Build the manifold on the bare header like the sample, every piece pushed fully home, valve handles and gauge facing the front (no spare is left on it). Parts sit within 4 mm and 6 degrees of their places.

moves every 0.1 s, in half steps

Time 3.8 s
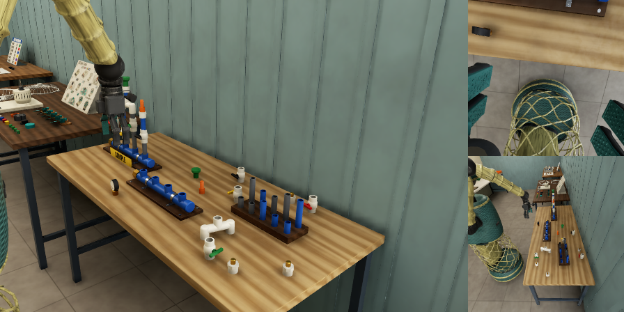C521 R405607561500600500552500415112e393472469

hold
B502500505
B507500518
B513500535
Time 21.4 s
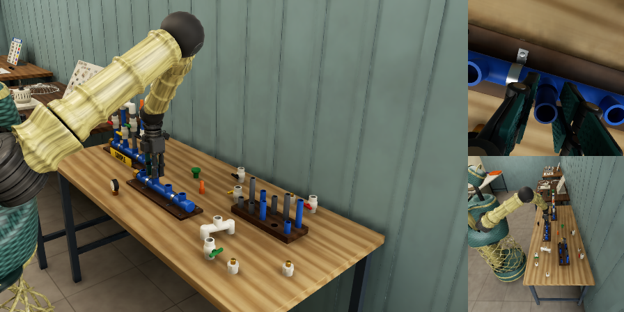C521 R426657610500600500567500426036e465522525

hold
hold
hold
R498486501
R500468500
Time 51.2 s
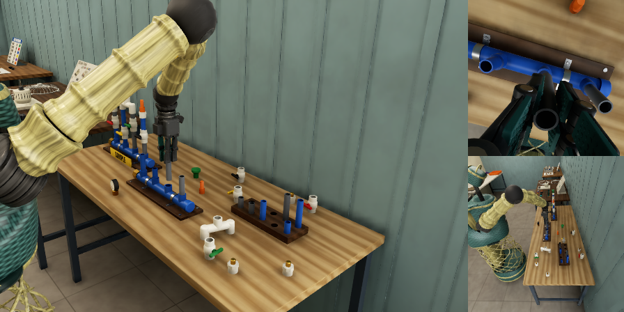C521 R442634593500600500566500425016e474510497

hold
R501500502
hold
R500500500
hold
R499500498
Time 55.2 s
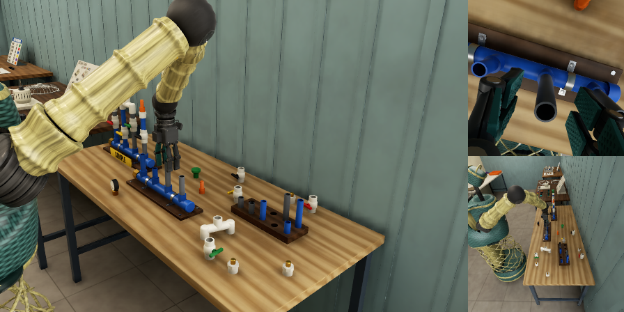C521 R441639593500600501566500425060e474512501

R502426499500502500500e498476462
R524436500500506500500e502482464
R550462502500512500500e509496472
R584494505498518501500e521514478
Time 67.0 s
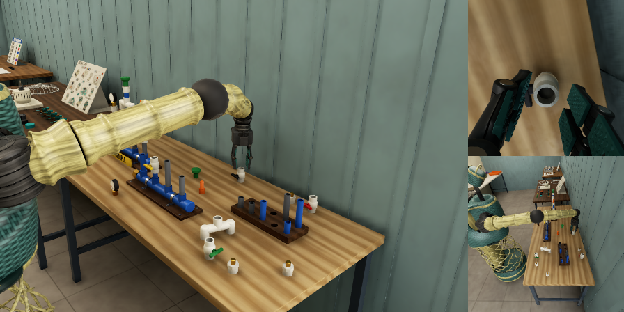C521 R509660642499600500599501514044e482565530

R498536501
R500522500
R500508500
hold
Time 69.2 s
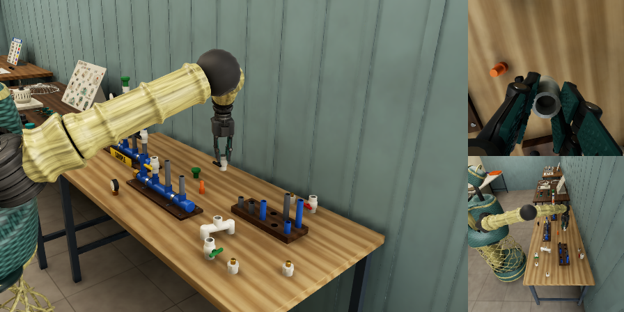C521 R488641618501600501598499520025e489541504

R419446408498494504500e507442419
R420446409498494501500e504446422
R420446409498494501500e501450424
R420452409497494502500e499458428
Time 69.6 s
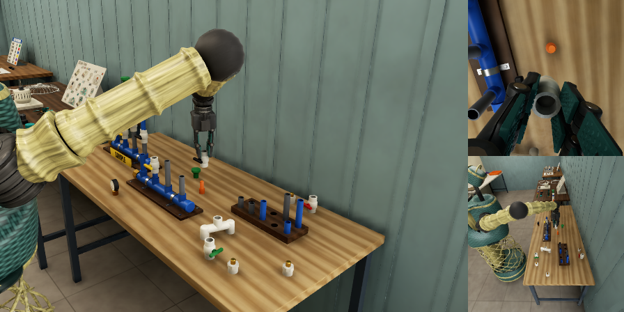C521 R471629598501600501597499525025e490528486

R424458414497494502500e498464433
R435472428498496501500e498474445
R447486442498496501500e499484460
R467502462
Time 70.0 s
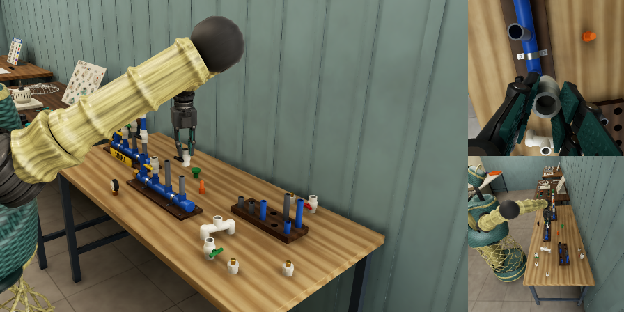C521 R457623582501600501596499528025e490522474

R483512483
R494510495
R496504498
hold
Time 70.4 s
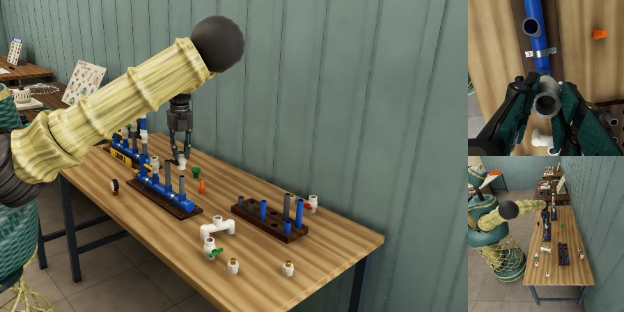C521 R455624579500600500596500529025e490522473

hold
R500502500
R502510492
R503518483
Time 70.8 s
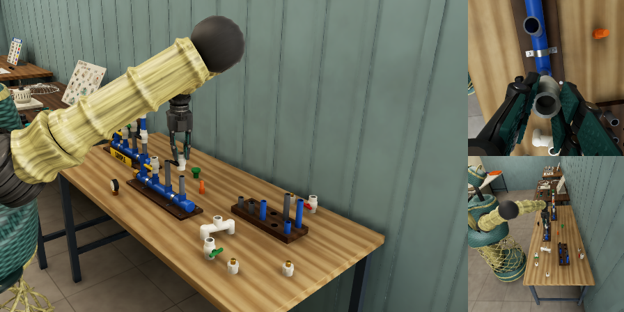C521 R455625579500600500596500529025e490522472

R503520483
R502520492
R499520498
R500520500
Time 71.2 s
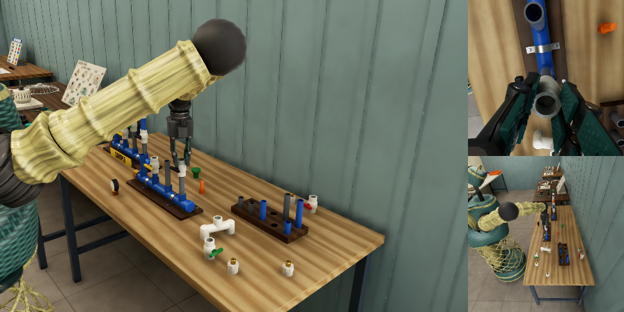C521 R456630576500600500596500529025e491523472

R500518500
R499518498
R499518498
R498518501
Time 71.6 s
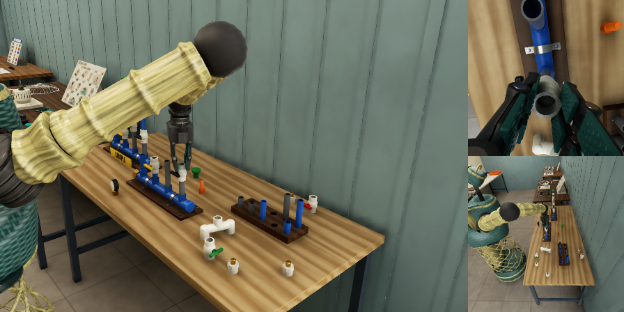C521 R456634576500600500596500528025e492525473

R498518501
R499520498
R499516498
R500512500
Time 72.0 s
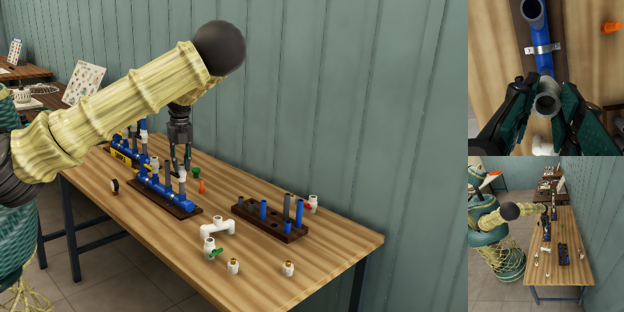C521 R456635576500600500596499528025e491524474

R500508500
R499504498
R499502498
hold
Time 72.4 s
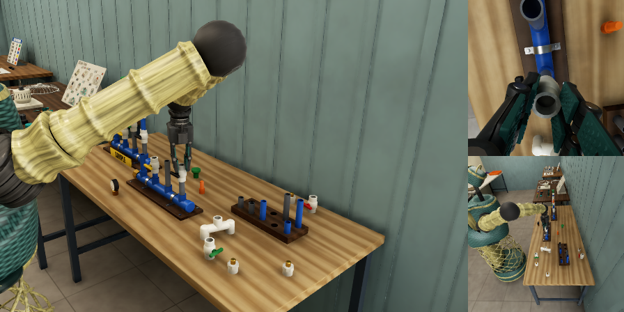C521 R456635576500600500596500528025e491524473

hold
R500502500500500500535
hold
hold
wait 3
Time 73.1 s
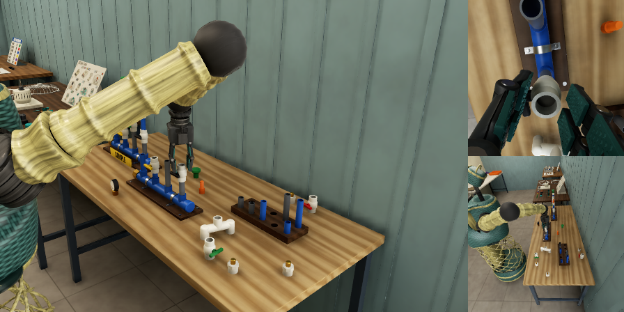C521 R456635576500600500596500528054e491524473

hold
hold
hold
hold
R498484501
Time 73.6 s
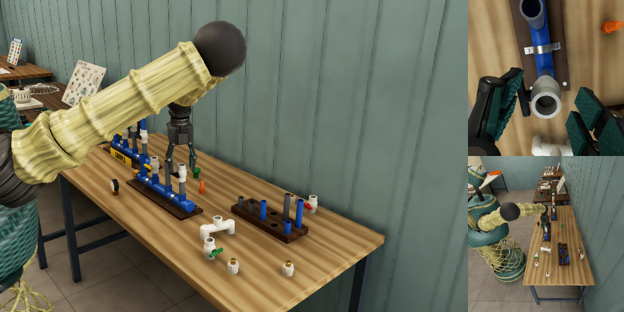C521 R456635576500600500596500528060e491524473

R500468500
R507450500
R524444500500502500500e498488472
R560462502500504500500e508506470
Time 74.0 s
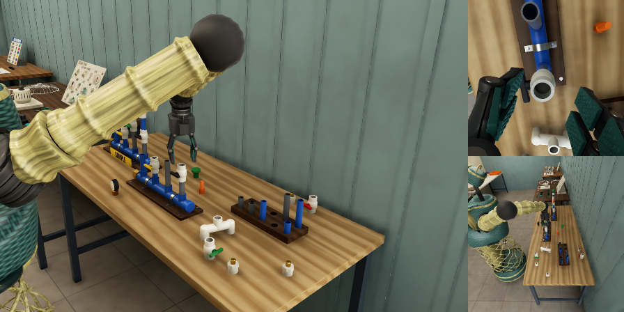C521 R458625576500600500596500528060e490521469

R596486504500504500500e516520470
R614508504498504501500e520530476
R623520505499506498500e521536485
R624528504e520538491
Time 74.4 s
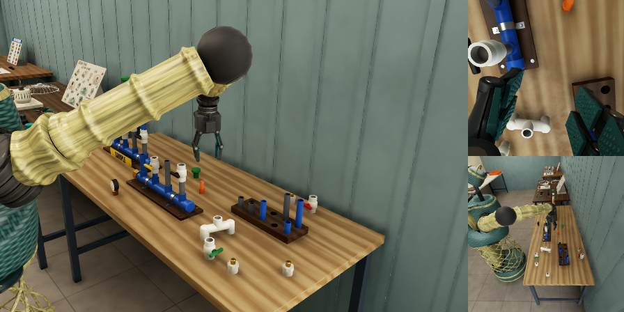C521 R482625577500600500597500524060e494527464

R624532504499504498500e519538496
R627532504500506500500e518538502
R627532504502506499500e516536506
R624532504501506497500e515538511
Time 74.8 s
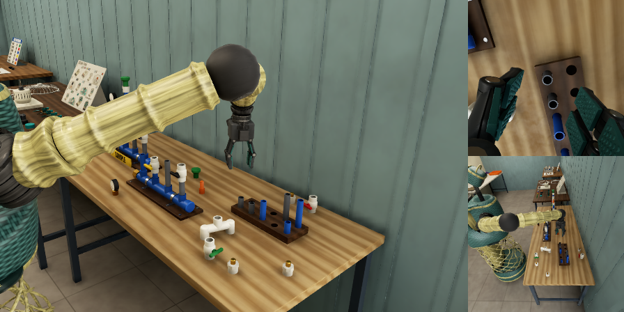C521 R510632578499600500598501521060e499536464

R624530504e514538520
R625530506501504497500e513540525
R625532506501506497500e512542531
R625532506501506497500e509544535
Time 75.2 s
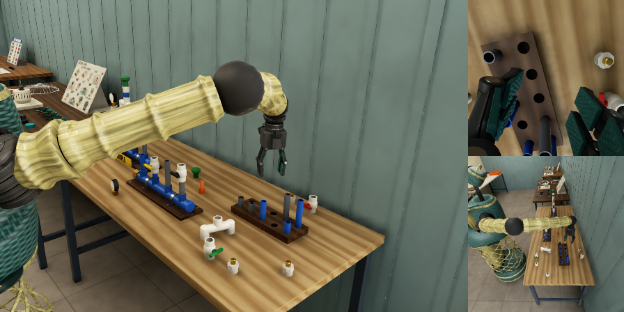C521 R537639579499600500598501517060e502545469

R625532506501506497500e509548545
R618536506501504497500e506552551
R610538504501504497500e504556551
R590538503501504497500
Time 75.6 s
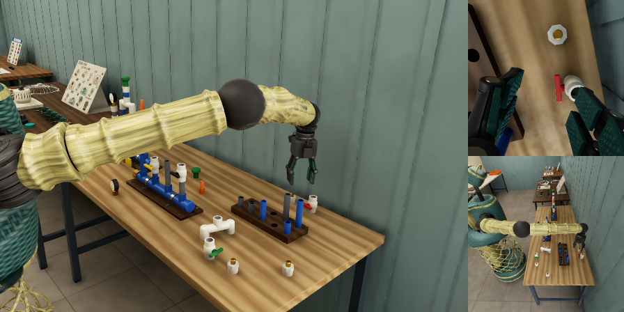C521 R563647580499600500599501514060e503557480

R567538505
R537532504501502497500
R517522503
R506510501
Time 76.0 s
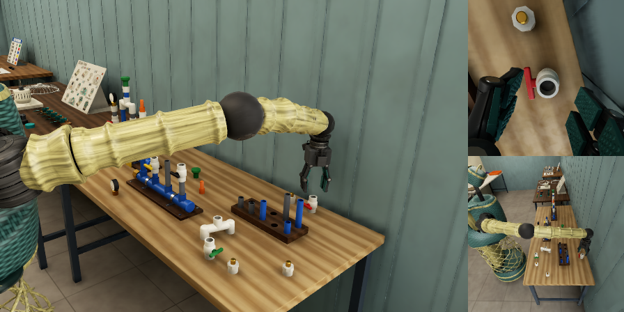C521 R573654580499600500599501512060e503565487

hold
hold
hold
hold
hold
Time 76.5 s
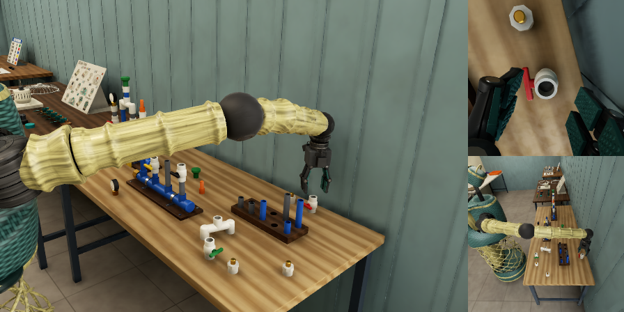C521 R573654580500600500599500512060e503565487

hold
R497498502
hold
hold
hold
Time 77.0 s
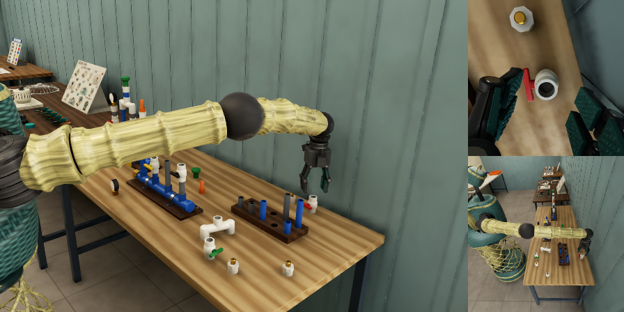C521 R573654580500600500599500512060e503565487

R498510501500500500483
R497524502
R498538501
R498540501
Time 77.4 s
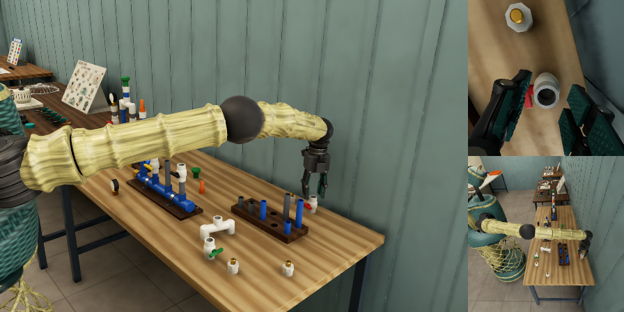C521 R573660580500600500599500512043e503567488

R498532501
R498520501
R498508501
hold
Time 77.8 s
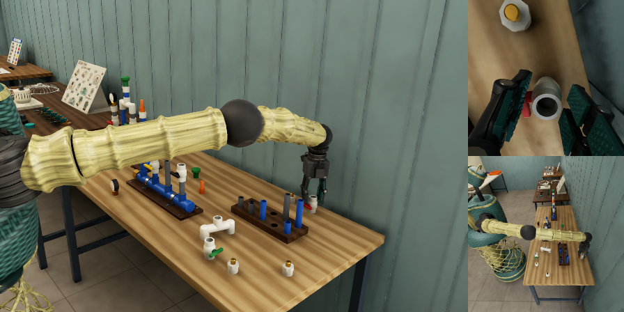C521 R573665581500600500599500512043e503570489

hold
R499498498499500498460
R499498498500500500460
R498498501500500500461
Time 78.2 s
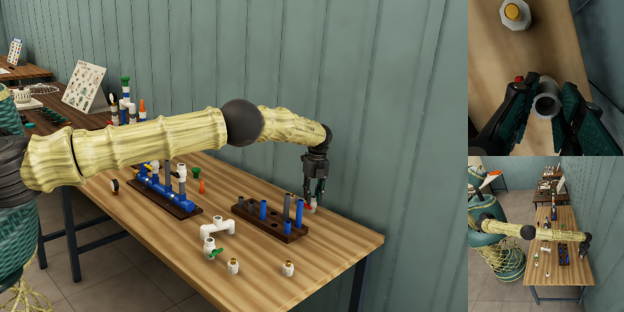C521 R573665580500600500599500512026e503569489

hold
hold
hold
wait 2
R500484500
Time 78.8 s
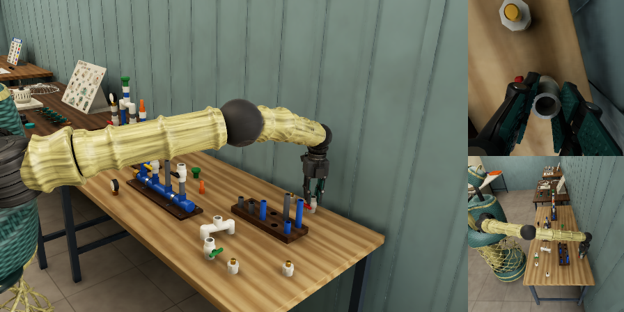C521 R573665581500600500599500512026e503569490

R494466502e501488487
R474446508
R450436515500498500500
R417438524500496500500
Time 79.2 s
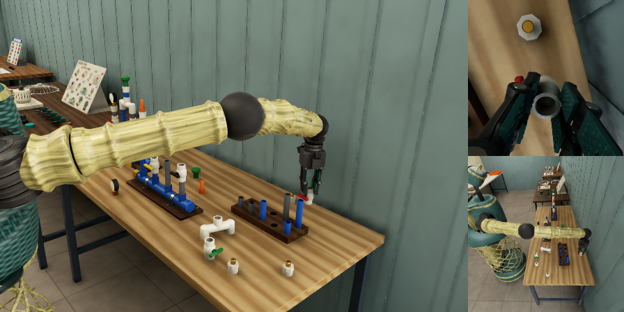C521 R568655582500600500599500513025e503563486

R391450532501496502500
R380462537499496503500e489450488
R377470537498496501500e489458495
R375474538498496501500e487460502
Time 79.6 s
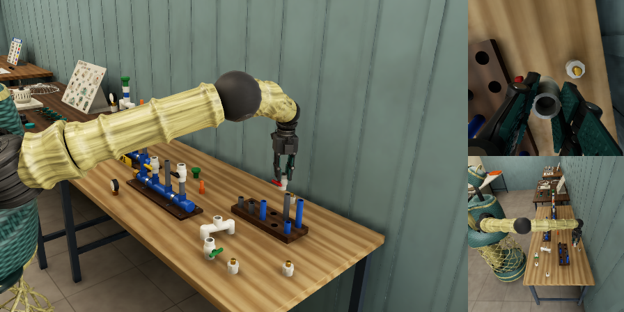C521 R543646590501600500599499516025e501550483

R375472538499496503500e484460509
R374474539501496502500e483462514
R374474539501496502500e480464521
R374476539499496503500e478466528
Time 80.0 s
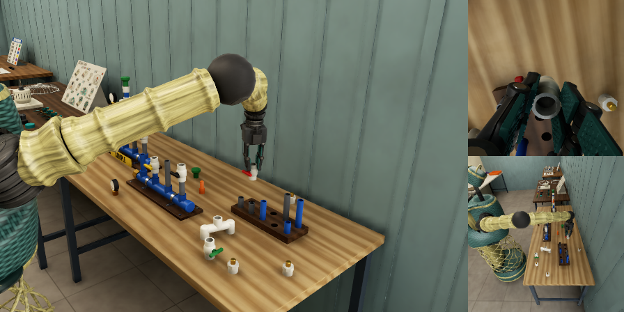C521 R515640598501600500598499519025e497541485

R374474539498496501500e477468533
R375474540500496500500
R375474540501496502500
R375474538499496503500e468468542
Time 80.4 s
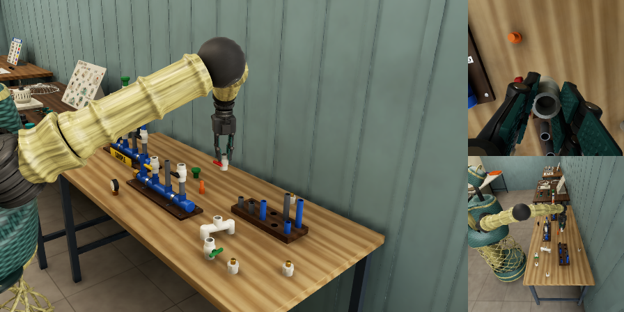C521 R488635606501600500598499522025e490533493

R375474538498496501500e467472544
R375474538500496500500e464472549
R376474539501496502500e459472550
R375474538501496502500e456474552
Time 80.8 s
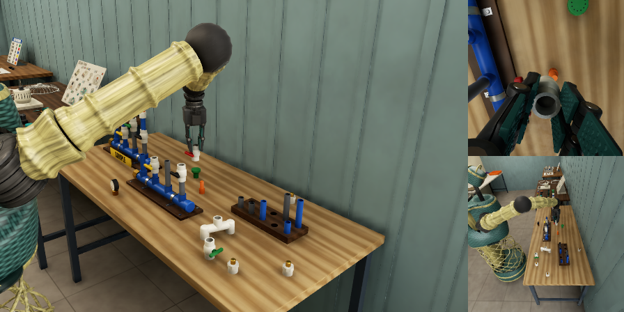C521 R461629614500600500597500524025e482526504

R377474537500496500500e453474555
R377474537500496500500e449476557
R378476538501496502500e446478559
R380480537501496502500e445482558
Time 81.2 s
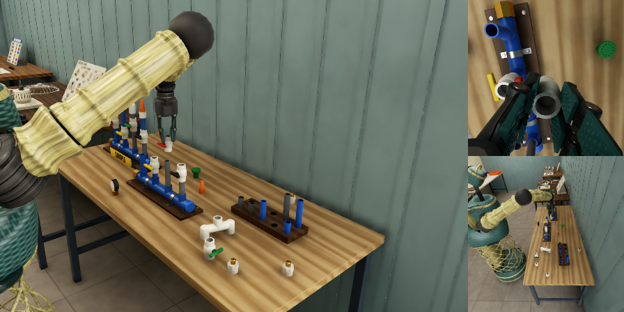C521 R434624622501600500596499527025e471521517

R387486534498496501500e447486556
R406496529500496500500e454494549
R427506524
R453512513501498502500
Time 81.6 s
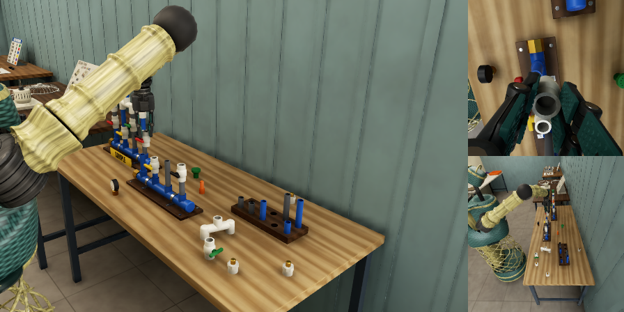C521 R412623629501600500595499530025e460519528

R477514506
R494510502
R500504500
hold
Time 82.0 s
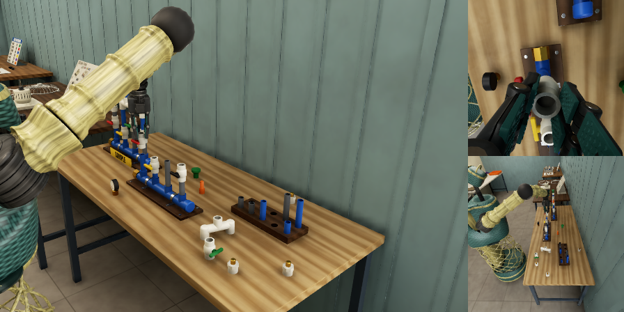C521 R409625630500600500595500530025e458519530

hold
hold
hold
R502500499
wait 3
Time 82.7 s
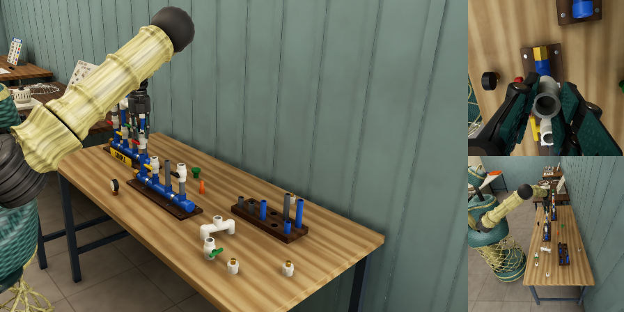C521 R410625630500600500595500530025e458519530

R499506496500502500500
R503514486500504500500
R503520483500506500500
R503520486
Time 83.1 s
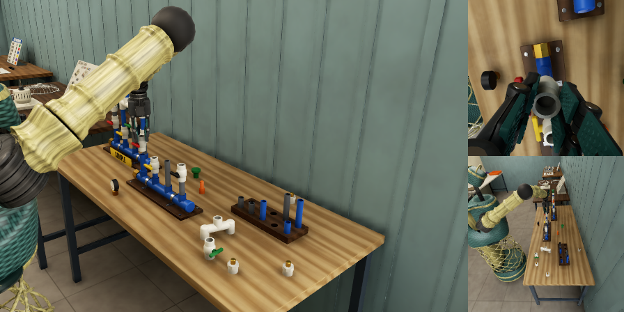C521 R410628627500600500596500528025e459519529

R502520492500502500500
R501520497
R500520500
R500522500
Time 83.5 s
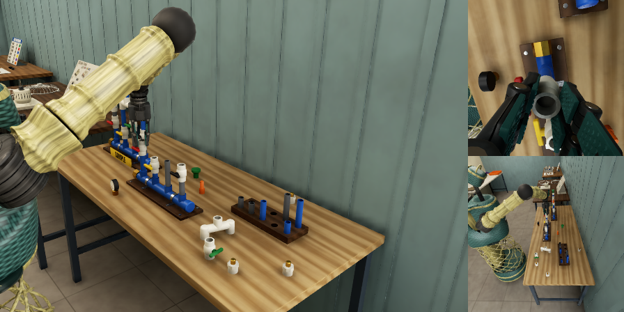C521 R410631626500600501596500527025e459520529

hold
hold
R501520502
hold
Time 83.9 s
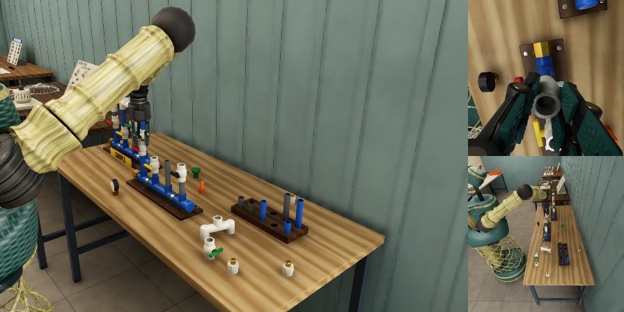C521 R410631626500600501596500527025e459520529

R500518500
R500516500
R500510500
R500504500
R500502500
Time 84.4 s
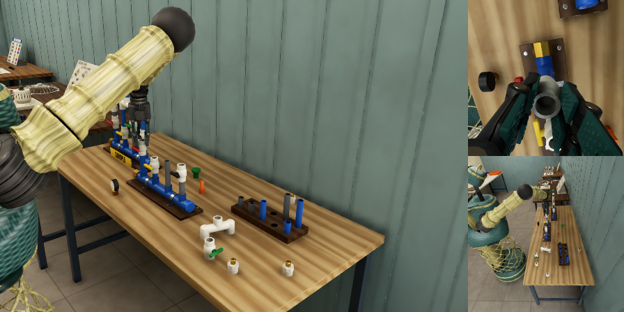C521 R410631626500600501596500527025e459519529

hold
hold
R500488500
R500478500
R496474505
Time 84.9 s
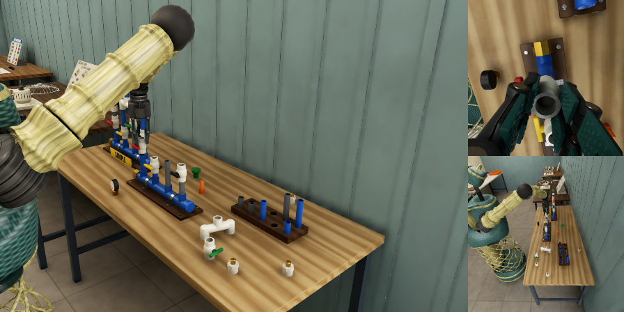C521 R410628626500600500596500527025e459518529

R495480511
R496484515
R496488512
R497492507
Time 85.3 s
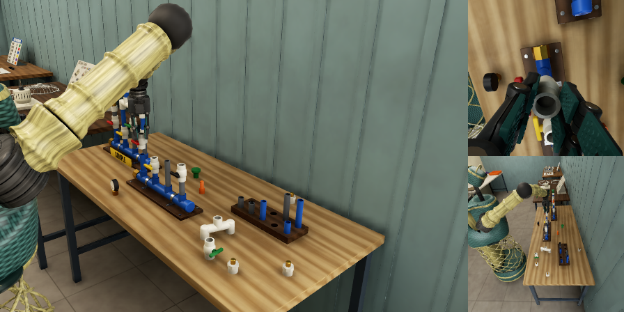C521 R410625629500600500596500527025e457517529

hold
hold
hold
R501504494
R504514488
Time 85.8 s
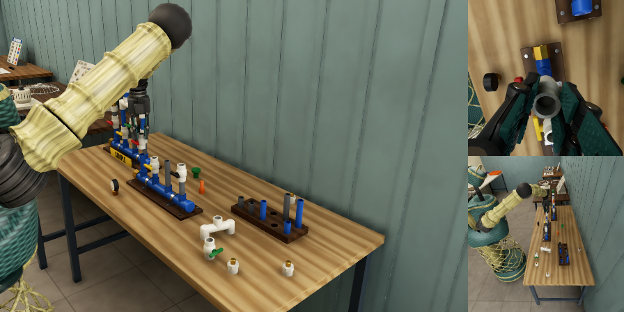C521 R410625628500600500596500527025e457517529

R504520488
R503520491
R501520494
R499522498
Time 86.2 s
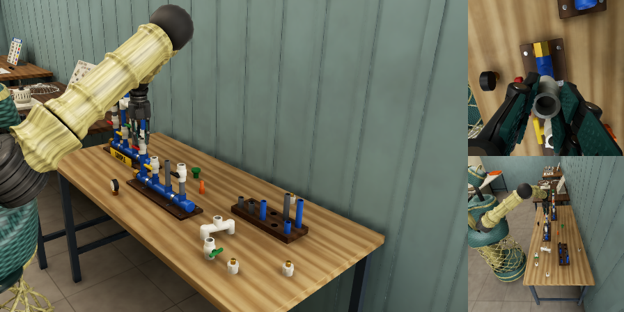C521 R410630627500600500596500527025e458518529

R500522500
R500520500
R499518498
R501518497
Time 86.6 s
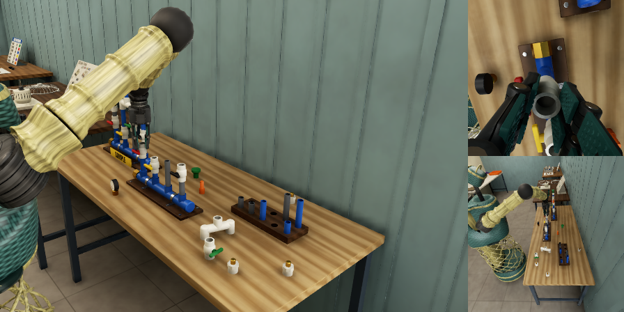C521 R410635627500600500596500527025e458520531

R501520497
R502522499
R502520499
R502516499
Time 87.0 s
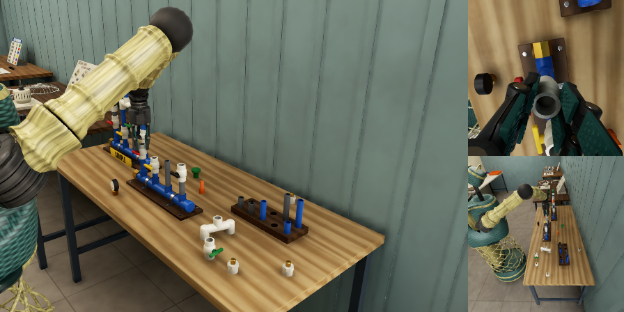C521 R410635626500600500596500527025e458520531

R502510499
R502506499
R502504499
hold
hold
R500500500500500500500
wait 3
R500500500500500500535
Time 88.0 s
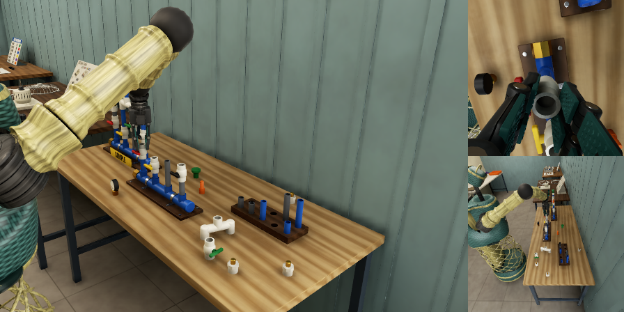C521 R410635626500600501596500527025e458520531

hold
hold
hold
hold
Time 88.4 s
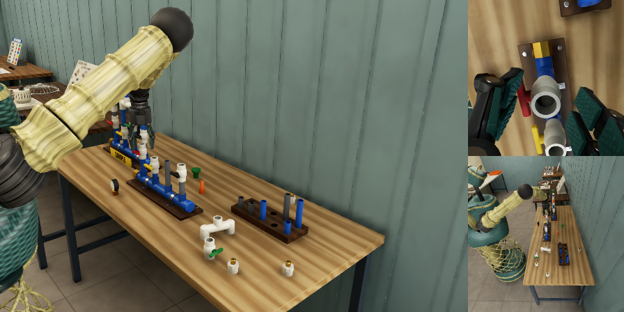C521 R411635626500600501596500527060e458520531

hold
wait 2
R499486498
R499472498
R500454490500502500500
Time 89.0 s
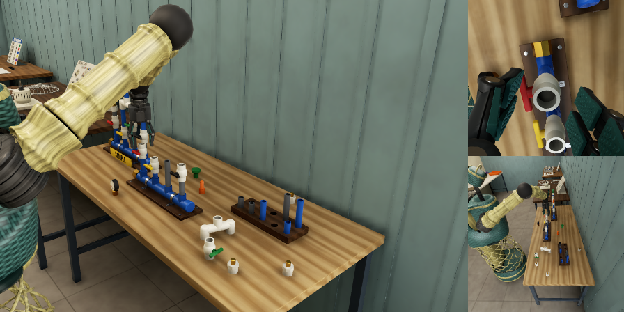C521 R410631626500600500596500526060e457518530

R503446476500506500500e505468465
R511458442500508500500e517464444
R518480407500510500500e526462426
R524500386500512500500e532464417
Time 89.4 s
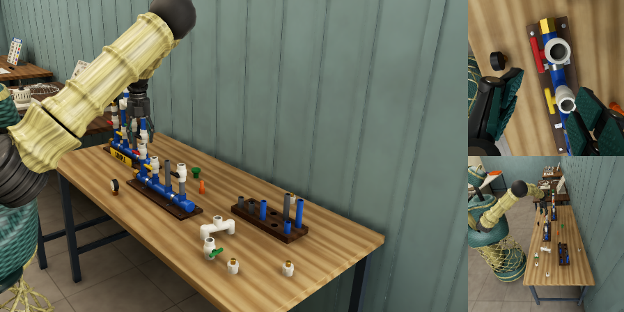C521 R413623611500600501598500520060e461510518

R529512380498514501500e535470413
R535520378497514499500e533476411
R541524379497514499500e535482410
R545526382498516501500e536488407
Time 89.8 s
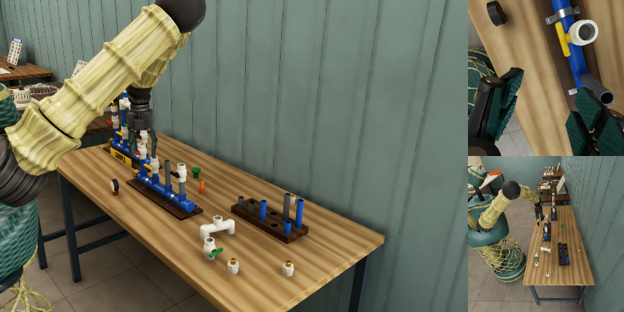C521 R422628585500600501600500509060e468504498

R548526384498516501500e534492406
R554526388497514499500e533496404
R557526390497514499500e533502400
R563526391497514499500e534510394
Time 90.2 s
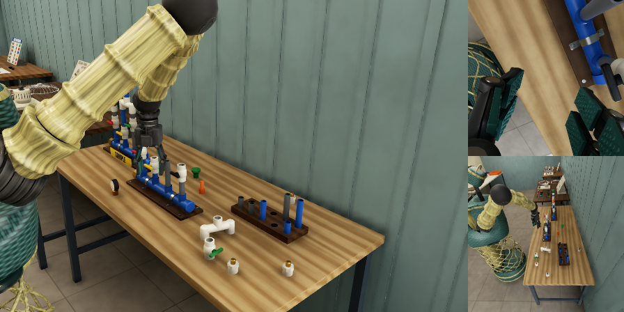C521 R434633560500600500600500498060e476503476

R567526393500514500500e532514388
R570526398500514500500e529520387
R575526402497514499500e527528384
R580526405496516498500e523534382
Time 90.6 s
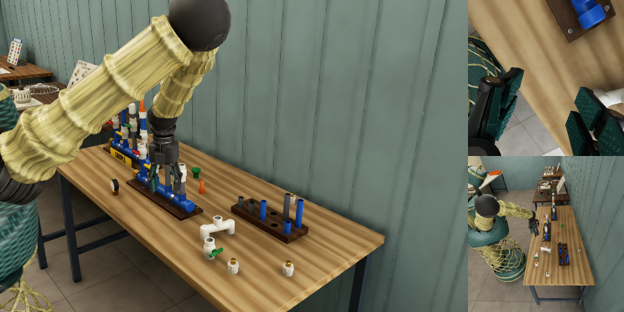C521 R450639538499600501599501487060e483508450

R583526406499516498500e518542378
R588526410499514498500e513544379
R591528413499514498500e506550386
R589532421496514498500e503548398
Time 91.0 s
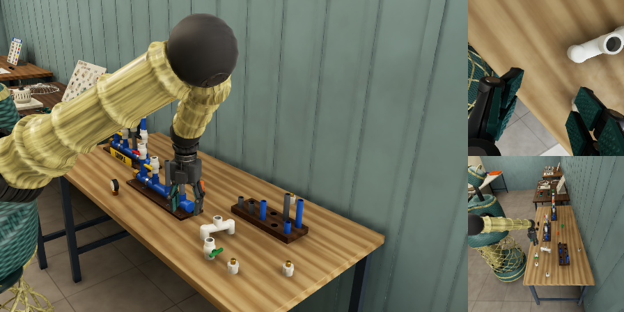C521 R469645518499600501597501476060e486519422

R585534429496512498500e500546415
R572534445498510497500e499536440
R555532460499510498500e501526463
R535528476e504516485
